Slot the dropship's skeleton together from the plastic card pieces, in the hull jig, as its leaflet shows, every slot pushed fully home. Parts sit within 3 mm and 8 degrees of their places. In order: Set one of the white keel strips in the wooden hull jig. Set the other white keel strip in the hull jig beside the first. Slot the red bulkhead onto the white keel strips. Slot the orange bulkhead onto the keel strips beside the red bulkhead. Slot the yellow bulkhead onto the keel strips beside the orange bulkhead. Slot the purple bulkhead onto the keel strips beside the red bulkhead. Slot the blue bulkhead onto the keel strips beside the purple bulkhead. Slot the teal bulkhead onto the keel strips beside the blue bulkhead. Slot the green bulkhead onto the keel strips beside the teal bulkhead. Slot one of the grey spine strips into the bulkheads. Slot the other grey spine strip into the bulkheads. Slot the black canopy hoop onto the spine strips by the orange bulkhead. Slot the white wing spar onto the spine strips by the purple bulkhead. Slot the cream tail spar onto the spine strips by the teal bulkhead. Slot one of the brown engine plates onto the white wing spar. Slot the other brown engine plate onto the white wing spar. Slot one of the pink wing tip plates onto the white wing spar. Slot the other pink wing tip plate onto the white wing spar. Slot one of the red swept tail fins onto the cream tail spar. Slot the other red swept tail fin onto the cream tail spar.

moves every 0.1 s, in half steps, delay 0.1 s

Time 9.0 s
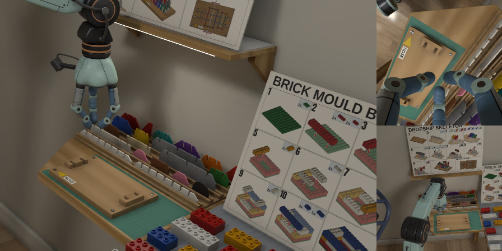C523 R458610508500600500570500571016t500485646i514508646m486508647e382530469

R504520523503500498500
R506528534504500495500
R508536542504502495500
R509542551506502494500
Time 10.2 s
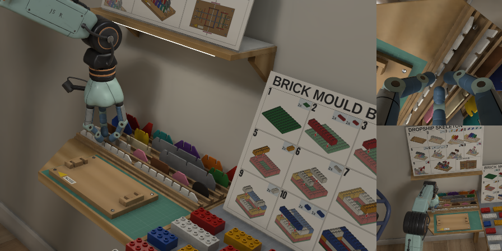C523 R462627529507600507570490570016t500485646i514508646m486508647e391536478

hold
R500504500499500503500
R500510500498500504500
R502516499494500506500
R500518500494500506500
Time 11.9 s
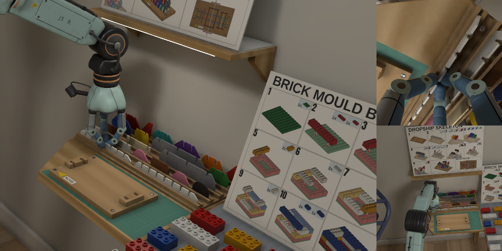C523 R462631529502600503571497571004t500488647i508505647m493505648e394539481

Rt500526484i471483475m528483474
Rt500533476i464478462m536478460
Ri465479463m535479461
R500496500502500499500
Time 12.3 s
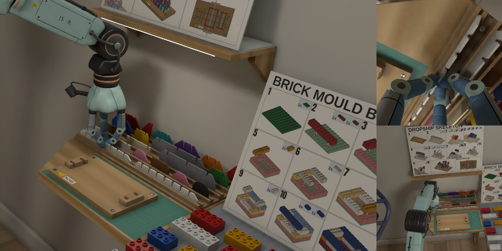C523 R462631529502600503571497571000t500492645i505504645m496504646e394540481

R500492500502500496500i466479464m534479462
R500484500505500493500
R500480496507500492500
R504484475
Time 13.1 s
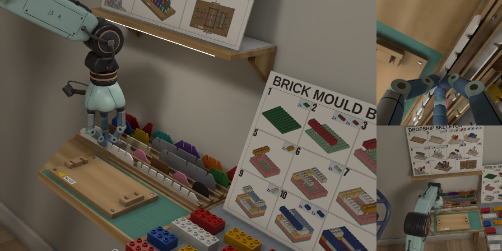C523 R463627519506600506570492571000t500492645i505504645m496504646e390535475

R518492411493500504500
R516494419493500504500
R512496433493500504500
R510498446
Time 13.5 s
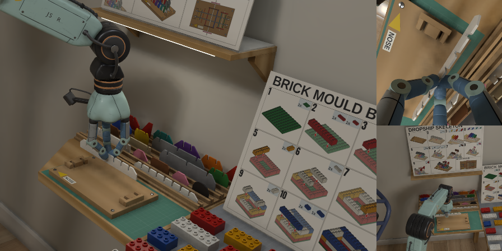C523 R467626499502600502571497571000t500492645i505504645m496504646e390534469

R507500457497500502500
R504504475
R503508489
hold
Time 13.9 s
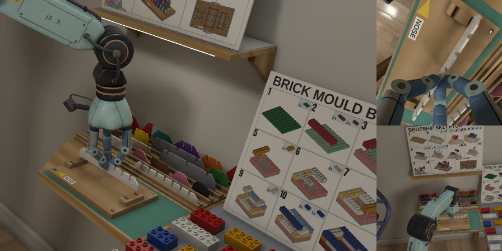C523 R468626491501600500571500571000t500492645i505504645m496504646e391534468

hold
hold
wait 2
R501502502
hold
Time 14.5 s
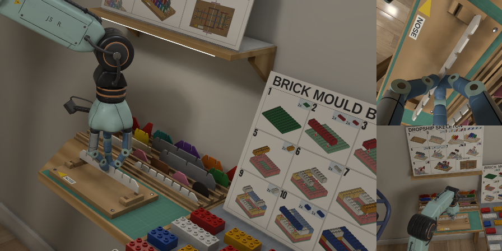C523 R468626491501600500571500571000t500492645i505504645m496504646e391534468

R501506502499500498500
R498508501498500497500
R497508502
R497506502
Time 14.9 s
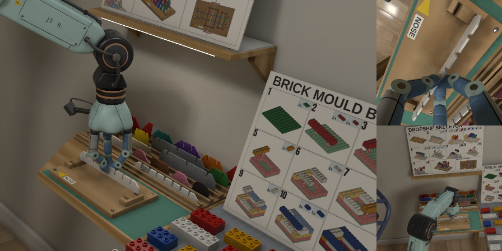C523 R469628491502600499571499571000t500492645i505504645m496504646e391534468

R498506501501502502500
R500510500502500503500
R502512499502500503500
R502512499504500502500
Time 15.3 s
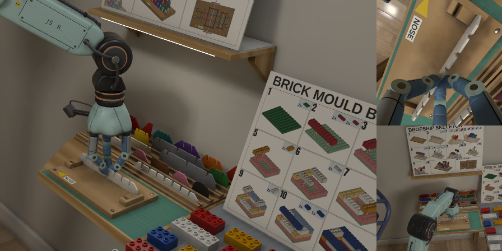C523 R468629491501600500571500571000t500492645i505504645m496504646e391534468

R501508497504500502500
R499504498t500530478
hold
hold
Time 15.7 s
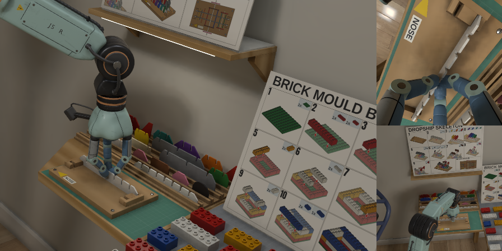C523 R468630491500600502571499571000t500492645i505504645m496504646e392535468

Rt500516491i480488485m520487484
R500502500t500500499i499500500m501500500
R500500500t500498500i502501500m498501500
R500498500t500496500i503502500m497502500
R500494500t500493500i506503500m492504499
R500484500t500491501i507502501m492503500
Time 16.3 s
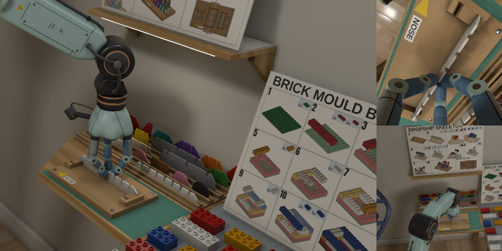C523 R468630491499600501571499571005t500488646i508506646m493507646e392535468

R502474499t500495501i506502501
R509468499t500500501i502500501m498500501
R533478502503500498500m500499500
R558492501506500494500t500502500
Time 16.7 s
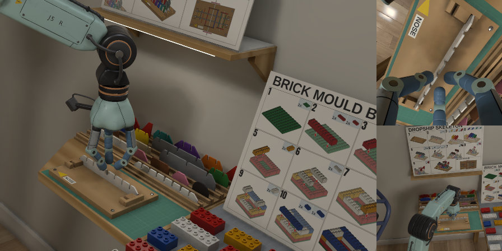C523 R470624491500600502571499571017t500483647i514508647m486509647e391534468

R579504500507500492500
R585508499508500491500
R581510499508500491500i501500500
R569510499507500492500
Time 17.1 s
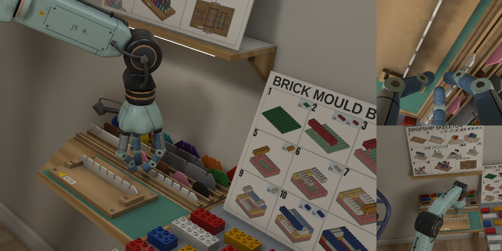C523 R487625491505600507571491570016t500484647i513508647m486508646e401541468

R558508501505498493500
R547506501503498494500
R526504501
R510502501
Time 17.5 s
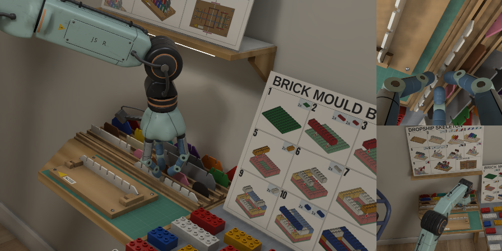C523 R499626492509599510569486571016t500484647i514508647m486508646e409548469

R503500501
hold
hold
R498504501498500501500
R498510501498500504500
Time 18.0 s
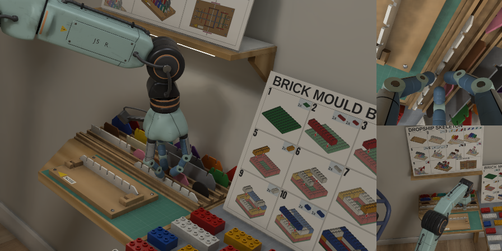C523 R499627492510599510569486571016t500484647i514508647m486508646e410549469

R501518502496502505500
R503520501494502506500
R501516502493500504500
R500510500
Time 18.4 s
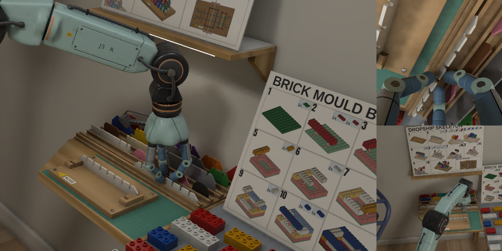C523 R499630492506600507570491571016t500484647i514508647m486508646e412552470

R500504500498500501500
hold
hold
Rt500505500i495497500m504498500
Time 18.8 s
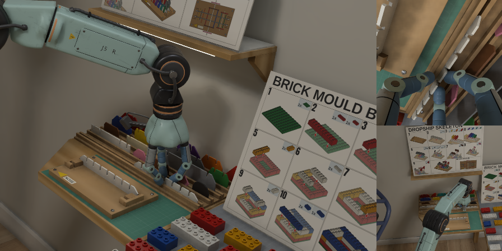C523 R499631492505600505570493571016t500484647i514508647m486508646e413553470

hold
Rt500505500i495497500m504497500
Rt500505500i495497500m504497500
Rt500501500i499499500m504497500
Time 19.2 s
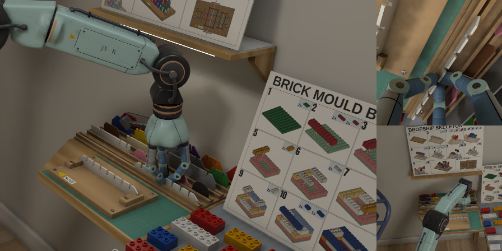C523 R499631492505600505570493571007t500489647i510506647m490506647e413553470

Rm505497500
Rt500499499m506497499
Rt500509496i489494494m509495495
Rt500522488i474485481m523486481
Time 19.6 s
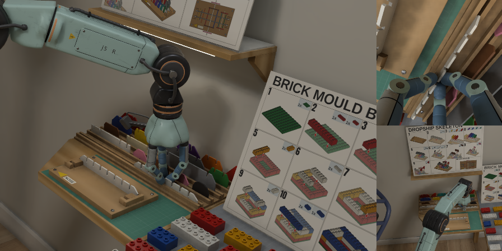C523 R499631492505600505570493571004t500488647i509505647m494505648e413553470

Rt500531478i464479465m533480465
Rt500532476i463478461m535479461
R500496500502500499500m534479462
R500490500504500495500
